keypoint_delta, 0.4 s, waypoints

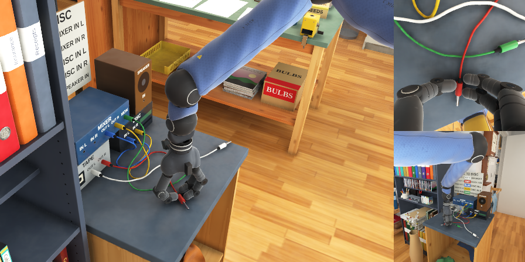R 7 868 851, 2 100 -2, 86 -1 52, 11, tips 0 -17 158, 15 17 160, -15 17 160. Base. Camera 873, 4 60 80, 100 -7 0

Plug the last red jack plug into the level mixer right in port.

R500500500505500503496500497t500499500i500492500m500499500 B500500500
